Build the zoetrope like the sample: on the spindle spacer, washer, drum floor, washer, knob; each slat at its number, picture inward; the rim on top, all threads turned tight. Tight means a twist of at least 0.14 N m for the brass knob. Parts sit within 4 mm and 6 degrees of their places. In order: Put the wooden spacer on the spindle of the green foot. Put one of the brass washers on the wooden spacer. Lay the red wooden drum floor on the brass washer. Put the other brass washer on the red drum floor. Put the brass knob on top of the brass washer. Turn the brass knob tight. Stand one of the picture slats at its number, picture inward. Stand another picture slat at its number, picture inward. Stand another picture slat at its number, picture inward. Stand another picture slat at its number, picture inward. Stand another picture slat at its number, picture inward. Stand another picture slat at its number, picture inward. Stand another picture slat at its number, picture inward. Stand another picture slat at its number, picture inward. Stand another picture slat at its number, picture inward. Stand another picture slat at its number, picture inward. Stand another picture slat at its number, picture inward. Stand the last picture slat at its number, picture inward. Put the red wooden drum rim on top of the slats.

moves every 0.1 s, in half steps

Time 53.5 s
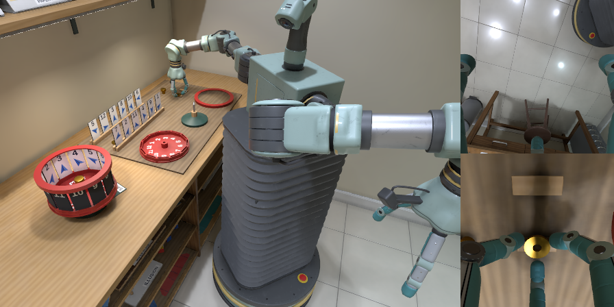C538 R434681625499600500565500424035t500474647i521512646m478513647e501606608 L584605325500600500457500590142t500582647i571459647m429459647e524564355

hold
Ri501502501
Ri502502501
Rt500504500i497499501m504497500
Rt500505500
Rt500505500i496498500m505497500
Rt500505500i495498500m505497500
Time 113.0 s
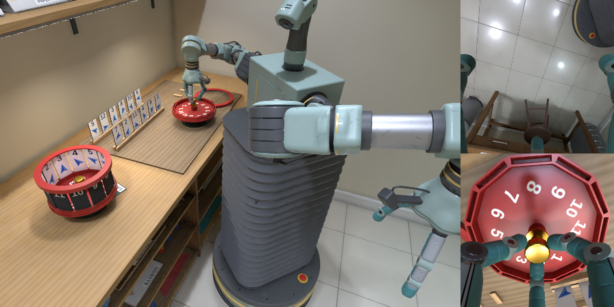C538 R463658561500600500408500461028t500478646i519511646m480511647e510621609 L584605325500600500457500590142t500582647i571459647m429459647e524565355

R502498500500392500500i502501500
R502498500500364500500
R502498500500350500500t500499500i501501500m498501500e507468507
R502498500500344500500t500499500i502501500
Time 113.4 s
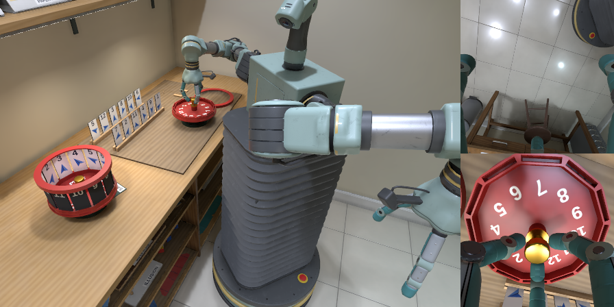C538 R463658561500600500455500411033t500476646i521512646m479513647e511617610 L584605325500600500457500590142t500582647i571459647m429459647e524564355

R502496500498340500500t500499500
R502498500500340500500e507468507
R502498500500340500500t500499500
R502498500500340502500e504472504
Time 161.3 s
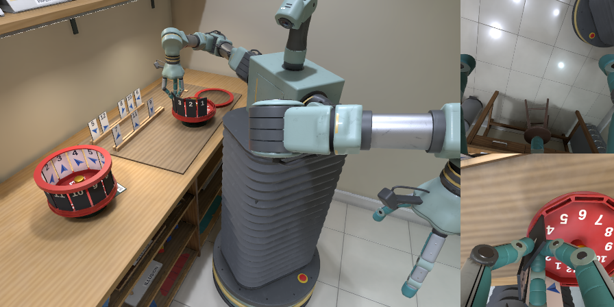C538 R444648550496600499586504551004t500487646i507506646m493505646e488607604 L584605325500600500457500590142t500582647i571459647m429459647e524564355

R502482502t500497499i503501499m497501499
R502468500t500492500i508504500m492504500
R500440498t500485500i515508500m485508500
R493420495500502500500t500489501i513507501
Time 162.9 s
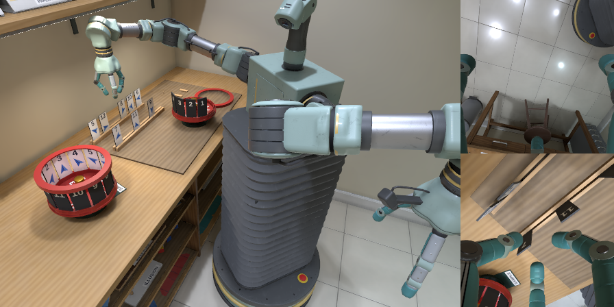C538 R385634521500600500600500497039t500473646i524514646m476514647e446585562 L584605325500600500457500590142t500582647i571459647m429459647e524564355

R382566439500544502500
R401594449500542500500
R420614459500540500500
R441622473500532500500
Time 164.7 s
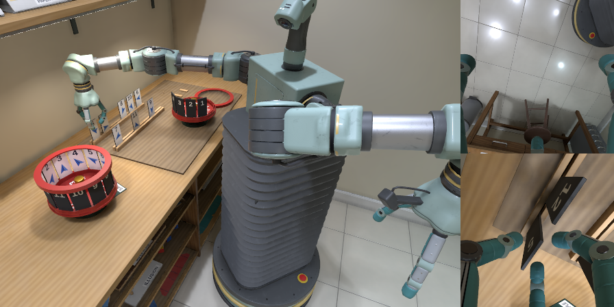C538 R365663511500600500594500467039t500473646i524514646m476514647e434602529 L584605325500600500457500590142t500582647i571459647m429459647e524564355

R506498501
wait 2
R502498502t500503500i497498500m503498500
R500498502t500504500i496497500m505497500
R500498500t500504500
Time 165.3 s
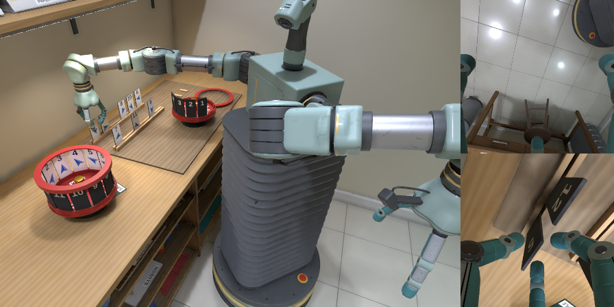C538 R365663511500600500594500467036t500474646i522513647m478513647e434602529 L584605325500600500457500590142t500582647i571459647m429459647e524564355

Rt500504500i496498500m505497500
Rt500504500i496498500m505497500
R504498502t500504500i496498500m505497500
Rt500504500i496498500m505497500
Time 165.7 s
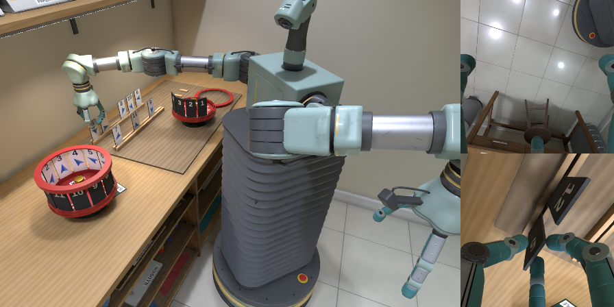C538 R364663511500600500594500467023t500480646i517510647m484509647e434602527 L584605325500600500457500590142t500582647i571459647m429459647e524564355

Rt500504500i496497500m505497500
Rt500504500i496497500m505497500
Rt500504500i496497500m505497500
R506496501t500504500i495498500m505497499
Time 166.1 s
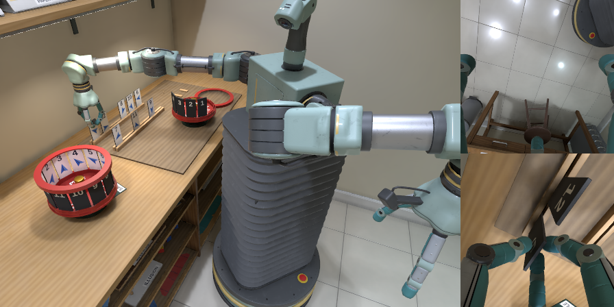C538 R364663511500600500594500467011t500485646i513507647m490506647e434602526 L584605325500600500457500590142t500582647i571459647m429459647e524564355

R506492501t500504500i495498500m505497499
R506482501t500505500i495498500m503498500
R508466503502498502500t500499500i495497500m500499500
R517438506i495497499m499500499
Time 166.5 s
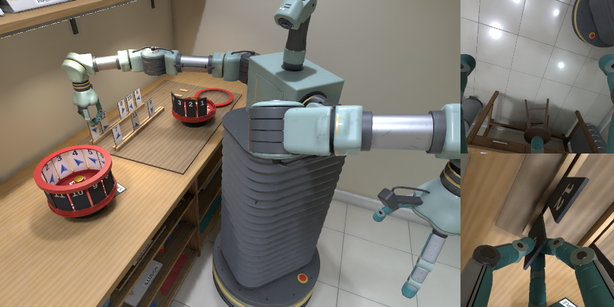C538 R364661511500600500594500467005t500487647i508505647m493505648e434601527 L584605325500600500457500590142t500582647i571459647m429459647e524564355

R531412511502496500500t500507497i493495496m509494495
R552386517502492498500t500515494i487492490m516491490
R570374522504488496500t500519491i481489485m522488485
R573382525506488495500
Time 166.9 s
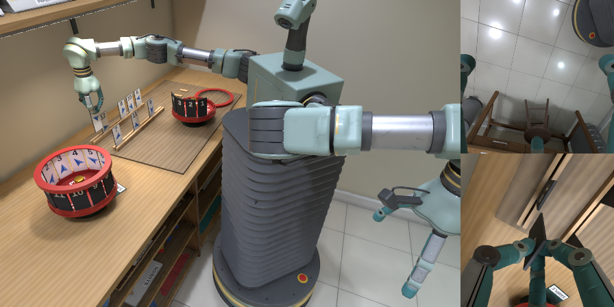C538 R370646513500600502596500470000t500489647i505504646m494504646e436592538 L584605325500600500457500590142t500582647i571459647m429459647e524564355

R569400524503490494500
R556432521504492496500t500516491
R546460522502494496500
R553480533502494496500
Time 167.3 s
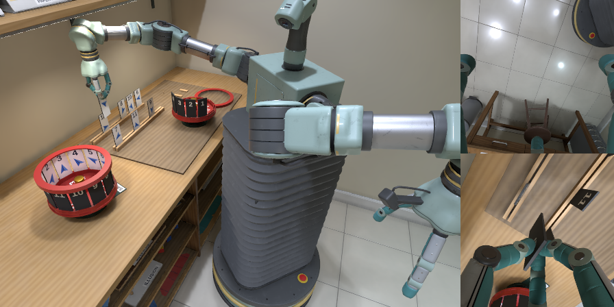C538 R380633516502600504597499475000t500489647i505504646m495504646e440584548 L584605325500600500457500590142t500582647i571459647m429459647e524564355

R569490550504492496500
R595494573504490496500
R617496593503486494500
R632498606505486493500
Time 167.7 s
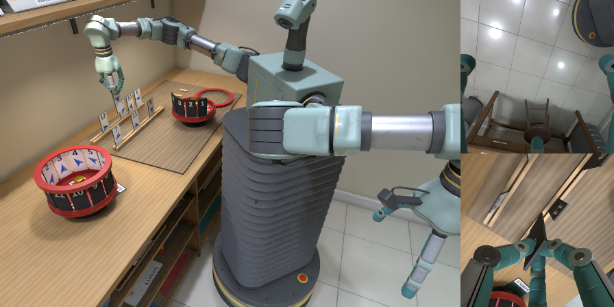C538 R392632526504600506598497480000t500489647i505504646m495504646e447583564 L584605325500600500457500590142t500582647i571459647m429459647e524564355

R641500613505484491500
R645500613505484491500
R645500613505484491500
R639500608505484491500
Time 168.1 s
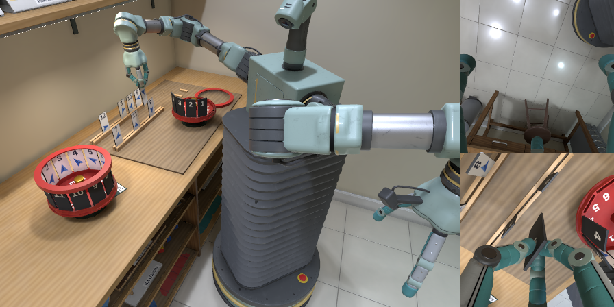C538 R414632544507599509599494488000t500489647i505504646m495504646e462587585 L584605325500600500457500590142t500582647i571459647m429459647e524564355

R626504599505486491500
R602522579503488494500
R574542557501492494500
R545550534502494496500
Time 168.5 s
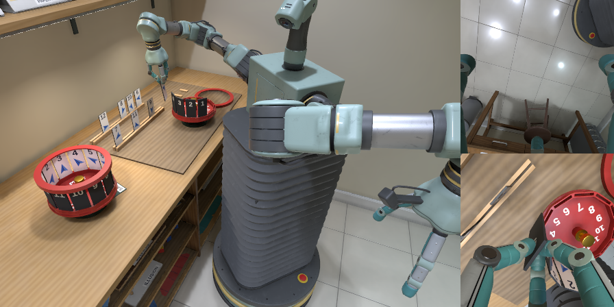C538 R431635558509599511600492495000t500489647i505504646m495504646e476596597 L584605326500600500457500590142t500582647i571459647m429459647e524564355

R524546518
R511530507
hold
hold
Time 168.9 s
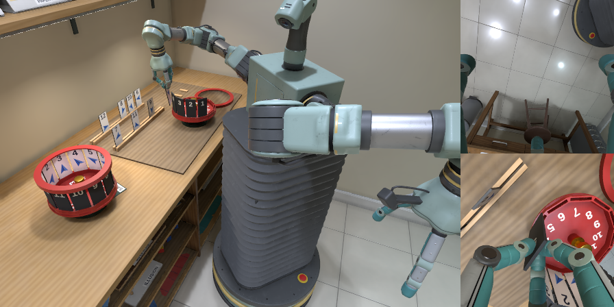C538 R434642560510599512599490496000t500489647i505504646m495504646e478600599 L584605325500600500457500590142t500582647i571459647m429459647e524564355

hold
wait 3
R500496500
hold
R500496500
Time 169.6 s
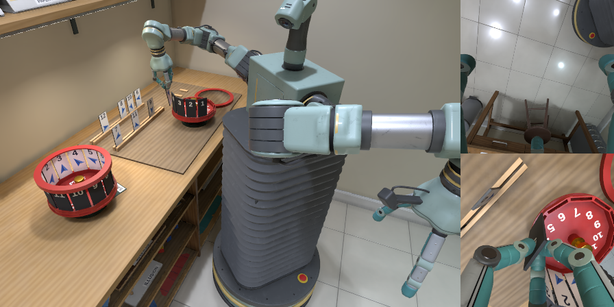C538 R434642560510599512599490496000t500489647i505504646m495504646e478600599 L584605325500600500457500590142t500582647i571459647m429459647e524564355

hold
hold
R508498495505498506500
R513500493507498509500
R522502494
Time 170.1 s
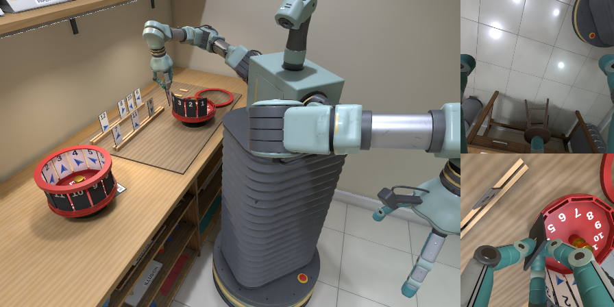C538 R434642559509599513600491497000t500489647i505504646m495504646e478600599 L584605325500600500457500590142t500582647i571459647m429459647e524564355

R524504496505498506500
R522506498
R518506500
R514506501
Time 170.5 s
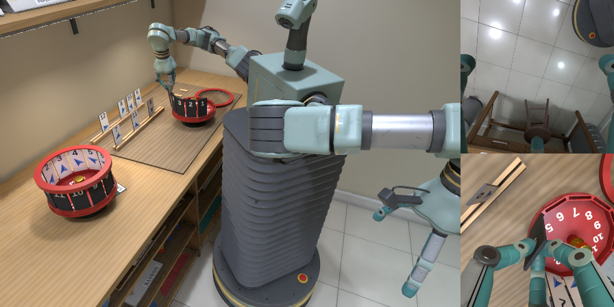C538 R437643559506599516600495498000t500489647i505504646m495504646e480602600 L584605325500600500457500590142t500582647i571459647m429459647e524564355

R510506501
R510504497498496500500
R508502495496490502500
R508502495492486505500
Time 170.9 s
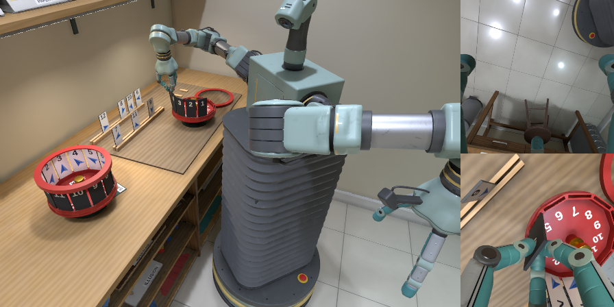C538 R439644558505599515600495499000t500489647i505504646m495504646e481603600 L584605325500600500457500590142t500582647i571459647m429459647e524564355

R508502497488484505500
R510506497484480505500
R512508495482474506500
R515510485484462505500
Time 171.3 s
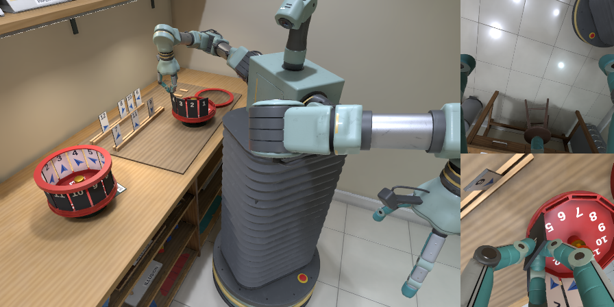C538 R439645557501600509599498510000t500489647i505504646m495504646e484606602 L584605325500600500457500590142t500582647i571459647m429459647e524564355

R516512474488452505500
R519510466492448503500
R519508464496448500500
R517504468498456500500
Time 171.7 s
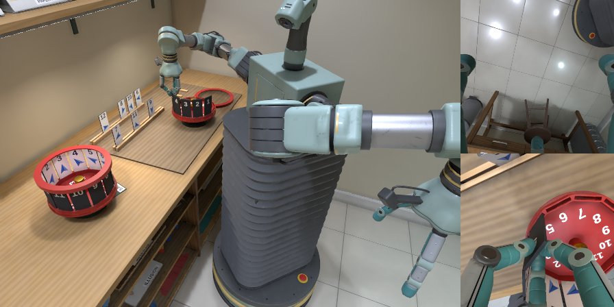C538 R442647553498600503593501536000t500489647i505504646m495504646e486608603 L584605325500600500457500590142t500582647i571459647m429459647e524564355

R514502475498464500500
R511500485498476500500
hold
hold
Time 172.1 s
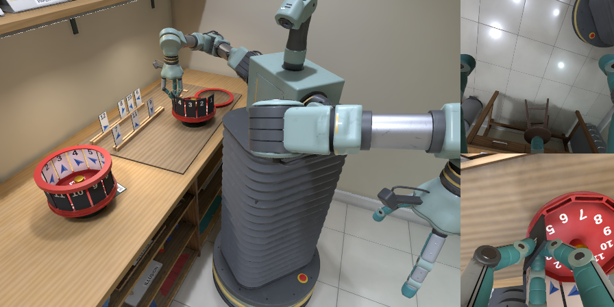C538 R443648549497600502587501550000t500489647i505504646m495504646e485607603 L584605325500600500457500590142t500582647i571459647m429459647e524564355

hold
hold
hold
Rt500513493i485491489m516490489
Rt500505497i494496496m507496496
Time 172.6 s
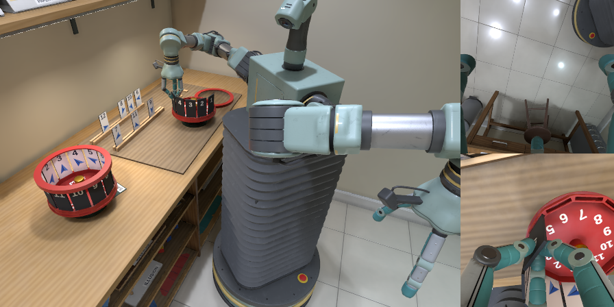C538 R443648549497600502586501551000t500489647i505504646m495504646e485607603 L584605325500600500457500590142t500582647i571459647m429459647e524564355

Rt500499500i501500500m499500500
R502494500t500498500i501501500m498501500
R502484500t500498500i502501500m497501500
R502468500t500497499i503502499m497502499
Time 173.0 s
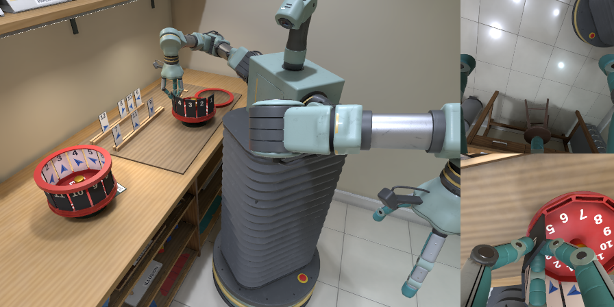C538 R443648549497600502586501551006t500486647i507505647m492505647e485607603 L584605325500600500457500590142t500582647i571459647m429459647e524564355

R500442502t500489499i511506500m489506500
R496422504500504500500t500486500i516508500m485508500
R479420516500512500500t500490500
R459432532500522500500
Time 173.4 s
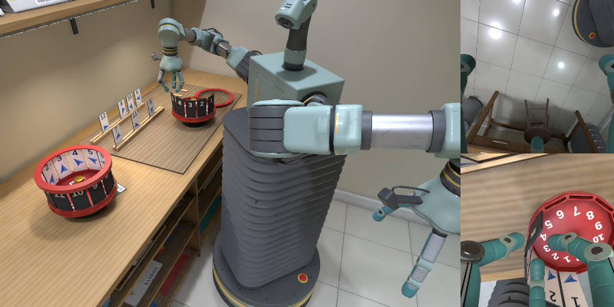C538 R442638550497600502587501549034t500473647i521512646m480512646e483604602 L584605325500600500457500590142t500582647i571459647m429459647e524564355

R427454555498536500500
R400474574498550498500
R380488590498560498500
R367494599498566500500
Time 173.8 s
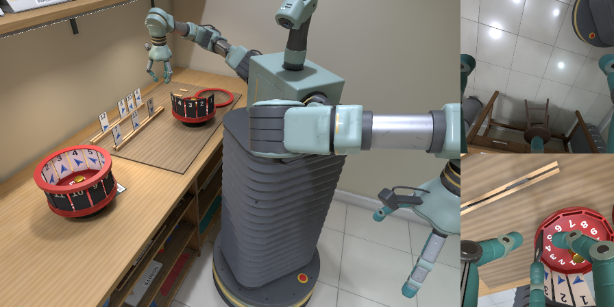C538 R428632560499600501596501528039t500472646i524514646m477513646e480600600 L584605325500600500457500590142t500582647i571459647m429459647e524564355

R361498605500568500500
R359498606500570500500e439450453
R365500601500566500500
R378504594500562502500
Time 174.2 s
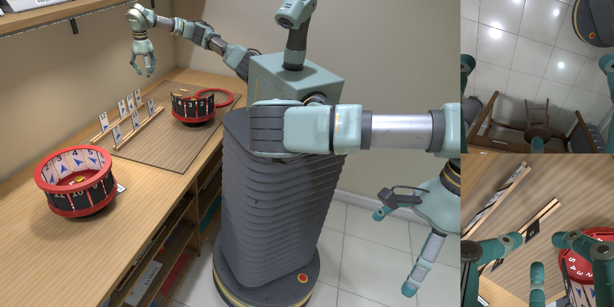C538 R409633574501600500600499496039t500472646i524514646m477513646e471594594 L584605326500600500457500590142t500582647i571459647m429459647e524564355

R403522575502550502500
R429546555502538502500
R459584532
R480614518
